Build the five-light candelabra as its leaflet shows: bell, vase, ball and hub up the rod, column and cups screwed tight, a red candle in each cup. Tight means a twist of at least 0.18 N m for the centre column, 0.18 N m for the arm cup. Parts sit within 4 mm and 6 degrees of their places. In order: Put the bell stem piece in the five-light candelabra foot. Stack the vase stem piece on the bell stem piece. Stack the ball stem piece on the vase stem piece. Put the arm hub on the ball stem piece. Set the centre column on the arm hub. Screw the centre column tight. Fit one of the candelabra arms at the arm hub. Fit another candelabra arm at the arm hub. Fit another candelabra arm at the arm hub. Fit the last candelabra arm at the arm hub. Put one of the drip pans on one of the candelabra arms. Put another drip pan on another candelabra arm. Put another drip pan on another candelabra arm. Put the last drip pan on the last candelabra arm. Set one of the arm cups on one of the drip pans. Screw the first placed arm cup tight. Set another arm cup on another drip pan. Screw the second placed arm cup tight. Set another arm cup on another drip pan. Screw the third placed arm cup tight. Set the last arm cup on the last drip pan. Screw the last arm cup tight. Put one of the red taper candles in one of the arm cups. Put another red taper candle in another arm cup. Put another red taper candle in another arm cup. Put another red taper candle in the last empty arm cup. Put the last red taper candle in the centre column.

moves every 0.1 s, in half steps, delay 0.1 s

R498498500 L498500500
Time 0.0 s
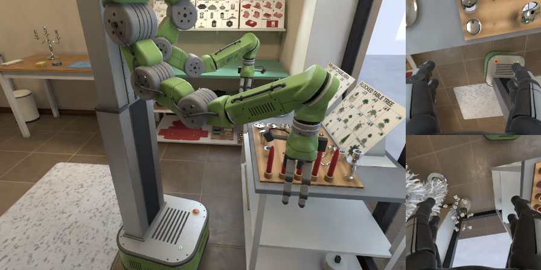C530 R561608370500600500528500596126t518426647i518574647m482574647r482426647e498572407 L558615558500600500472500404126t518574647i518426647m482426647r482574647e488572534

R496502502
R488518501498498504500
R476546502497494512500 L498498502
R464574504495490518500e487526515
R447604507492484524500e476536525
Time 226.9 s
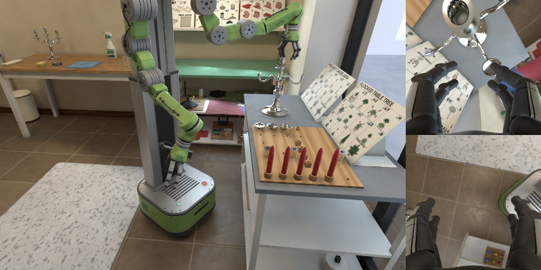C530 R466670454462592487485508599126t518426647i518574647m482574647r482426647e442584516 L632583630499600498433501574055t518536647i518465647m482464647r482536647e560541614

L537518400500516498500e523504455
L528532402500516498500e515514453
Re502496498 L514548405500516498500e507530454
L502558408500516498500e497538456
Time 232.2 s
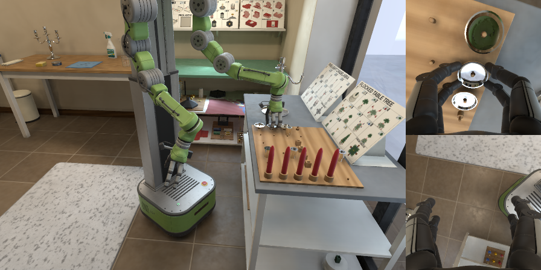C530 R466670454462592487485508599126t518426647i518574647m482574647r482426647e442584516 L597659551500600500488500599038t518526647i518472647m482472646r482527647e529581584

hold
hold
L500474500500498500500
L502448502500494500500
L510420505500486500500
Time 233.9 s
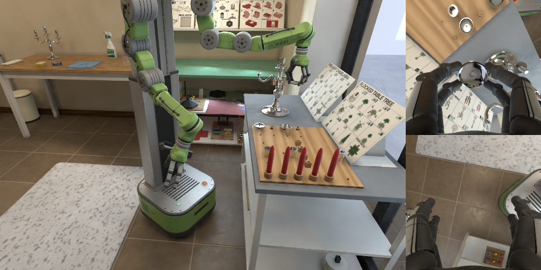C530 R466670454463592487485508599126t518426647i518574647m482574647r482426647e442584516 L629603574500600500428500570038t519526647i518472647m482472646r482527646e553555587

L552450590500468498500
L550462593500466498500i500510497m500509498r500492498e548464537
Re500502500 L550470597502466498500t500493498i500511497m500510498r500491498e549468541
L548482601502468500500t500492498i500512497m500511497r500490497
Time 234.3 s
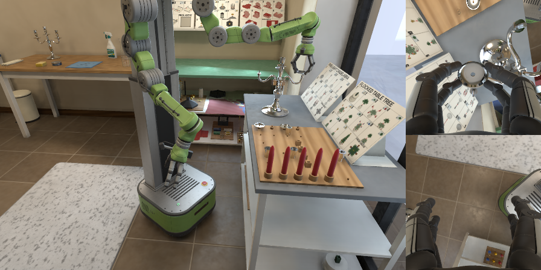C530 R466670454463592487485508599126t518426647i518574647m482574647r482426647e442584516 L640594593499600499414500550038t519526646i518472647m482472646r482527646e563545594

L546488601500468498500
L538496589500472498500
L528498568502478498500m501510498r501490498
L514498537
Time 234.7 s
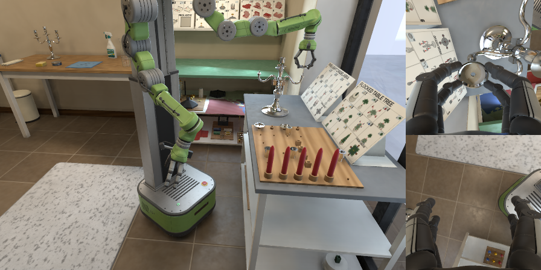C530 R466670454462592487485508599126t518426647i518574647m482574647r482426647e442584516 L650592612499600499405499531038t519526646i518473647m482472646r482527646e573537604

hold
L498498498500500496500t499493498i501510498m501508498r501491498
Lt499495499i501508499m501507499r501493499
Lm501507499r501493499
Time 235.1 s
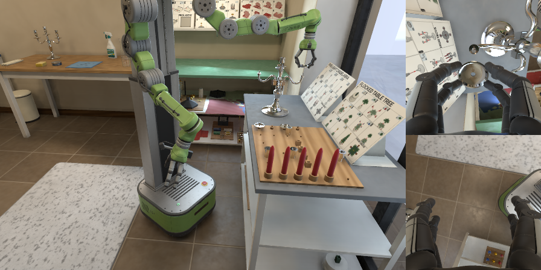C530 R466670454462592487485508599126t518426647i518574647m482574647r482426647e442584516 L651592615500600500404500528038t518526646i518472647m482472646r482527646e575535606

L496498500i501509498m501507499r501493499
L495502492i501509498r501493499
L491504479502500502500
L486510461
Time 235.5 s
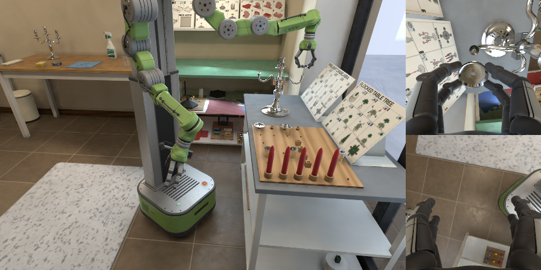C530 R466670454462592487485508599126t518426647i518574647m482574647r482426647e442584516 L651593614500600500404500528038t518527647i518472647m482472647r482527647e574536605

L483514451502500502500
L484518463502500502500
L491518481
L494512496
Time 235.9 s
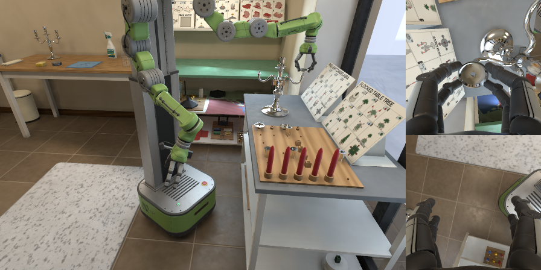C530 R466670454462592487485508599126t518426647i518574647m482574647r482426647e442584516 L648596606498600502404498528038t518527647i518472647m482472647r482527647e572538601

hold
hold
hold
hold
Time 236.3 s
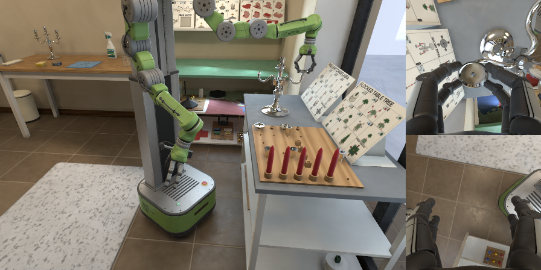C530 R466670454462592487485508599126t518426647i518574647m482574647r482426647e442584516 L648598606498600501404498528038t518527647i518472647m482472647r482527647e572539601

hold
L496498498
hold
hold
L496496500
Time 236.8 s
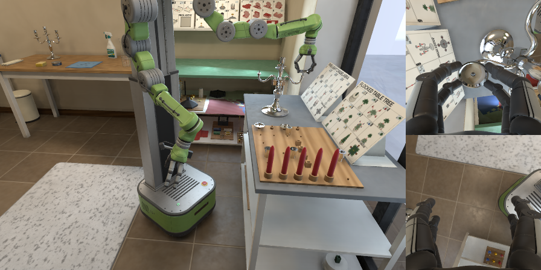C530 R466670454462592487485508599126t518426647i518574647m482574647r482426647e442584516 L648598606498600501404498528038t518527647i518472647m482472647r482527647e572539601

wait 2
L496500500
L496502500
L496510500
L496514500
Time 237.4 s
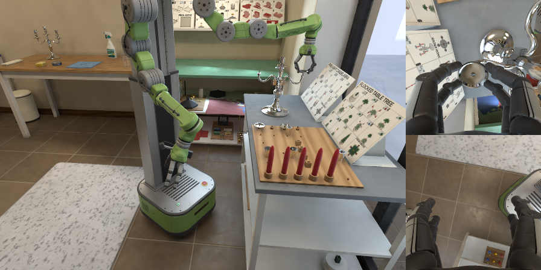C530 R466670454462592487485508599126t518426647i518574647m482574647r482426647e442584516 L648598606498600501404498528038t518527647i518472647m482472647r482527647e572540601

L496512500
hold
hold
hold
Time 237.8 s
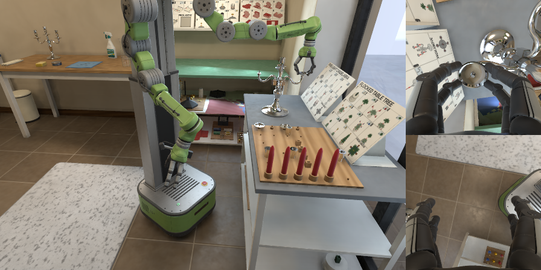C530 R466670454462592487485508599126t518426647i518574647m482574647r482426647e442584516 L648601606498600501404498528038t518527647i518472647m482472647r482527647e572541601

L496506500
L496514500t500496499i501506498m501506498r501494498
L496512500t500499500i500502500m500502500r500498500
Lt500501500i500499500m500499500r500501500
Lt500501500i500499500m500499500r500502500
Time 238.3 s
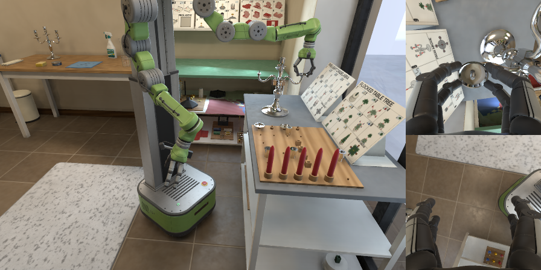C530 R466670454462592487485508599126t518426647i518574647m482574647r482426647e442584516 L648603606498600501404498528039t518527647i518472647m482471646r482527647e572542601

Lt500502500i500498500m500498500r500502500
Lt500503500i500498500m500498500r500503500
Lt500506500i500494500m500494500r500505500
Li500495500r500505500
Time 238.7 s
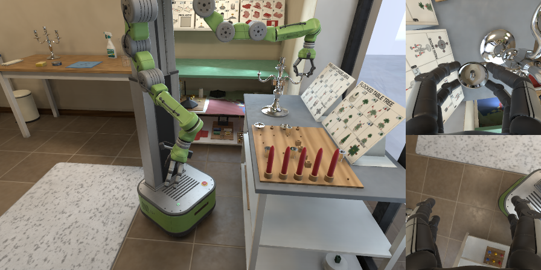C530 R466670454462592487485508599126t518426647i518574647m482574647r482426647e442584516 L648603606498600501404498528044t518530647i518470647m482469647r482530647e572542601

Lm500497500
hold
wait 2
R498494500e502494498 L498494500e502498500
R498482500e502482498 L498480500e502486500
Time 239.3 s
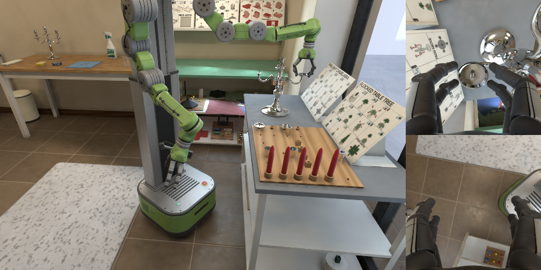C530 R466670454462592487485508599126t518426647i518574647m482574647r482426647e442584516 L648603606498600501404498528053t518534647i518465647m482465647r482534647e572542601

R498466500e500472500 L498462500e502472500
R498460500e500468500 L496456500e502464500
R496462500e500468500 L494460500e502466500
R496466500e500468500 L496466500e502466500
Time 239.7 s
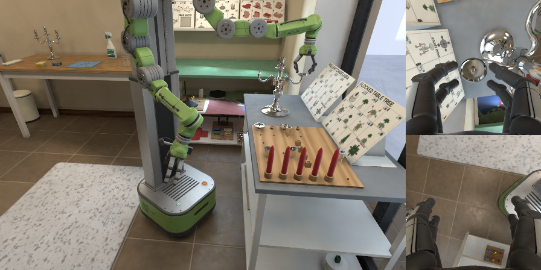C530 R466664454463592487485508599126t518426647i518574647m482574647r482426647e442579516 L648597606498600501404498528053t518534647i518465647m482465647r482534647e572537601

R498470500e502470498 L498468500e502466500
R500470500e502470498 L498468500e502468500
R498472500e502470498 L496470500e502472500
R498480500e504472496 L496478500e500474500
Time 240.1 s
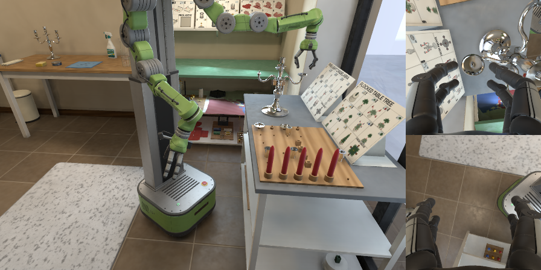C530 R466657454463592487485508599126t518426647i518574647m482574647r482426647e442573517 L648590606498600501404498528053t518534647i518465647m482465647r482534647e572531601

Re504482494 Le500484500
R498500500
hold
hold
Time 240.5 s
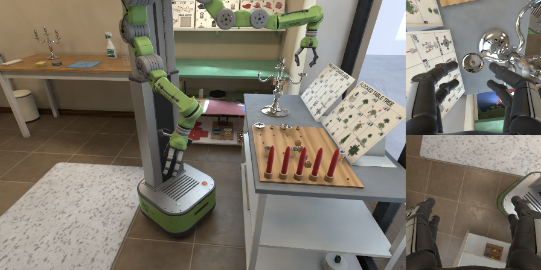C530 R466655454462592487485508599126t518426647i518574647m482574647r482426647e442569516 L648588606498600501404498528053t518534647i518465647m482465647r482534647e572527601

L489484521t500501500r500501500
L477472545t500502500i500499500m500499500r500502500
L467460570498498500500
L460454584498498500500r500501500
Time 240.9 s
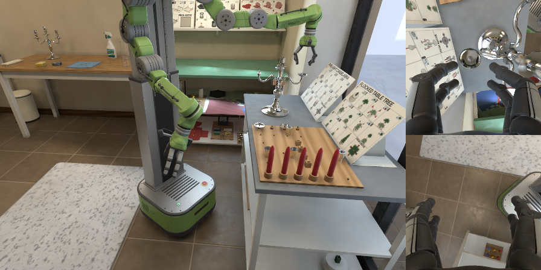C530 R466655454462592487485508599126t518426647i518574647m482574647r482426647e442569516 L646586610498600502404498528054t518535647i518465647m482465647r482535647e570527603

L460448590
L460448590500498500500e479488541
L460448590e481484541
L460448590500498500500e485480543
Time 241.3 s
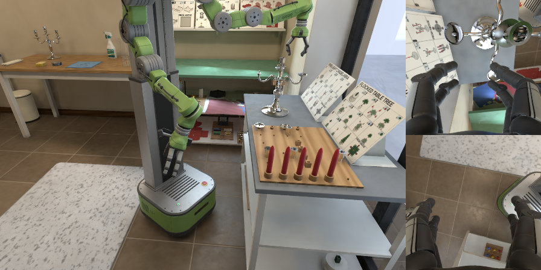C530 R466655454463592487485508599126t518426647i518574647m482574647r482426647e442569516 L639576628499600501404499527055t518536647i518465647m482464647r482536647e565526611

Re500502500 L462446588500498500500e487472543
L462446586500498500500e489472541
L465454574500498500500
L472464556
